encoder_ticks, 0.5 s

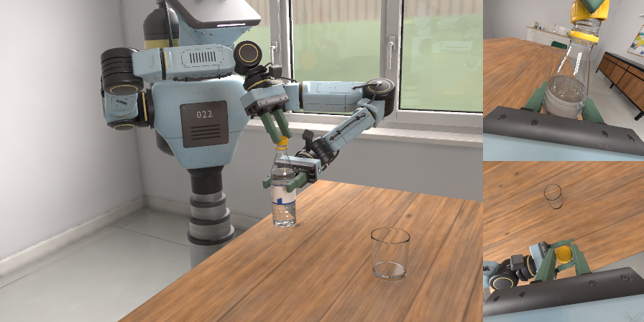R joints 116 0 -90 90 -89 74 -121, 422 146 1039, 40 28 -87, 56 -83 0, 31. L joints 93 68 -120 133 131 23 -56, 433 131 920, 67 -73 -14, -74 -67 -1, 56. Torso joints 172. Camera 1469 -148 1295, -94 17 -28, 20 98 -6
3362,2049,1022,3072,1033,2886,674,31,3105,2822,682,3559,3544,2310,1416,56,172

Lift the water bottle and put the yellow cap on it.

3371,2094,993,3206,882,2812,812,25,3106,2823,681,3561,3546,2311,1414,51,172
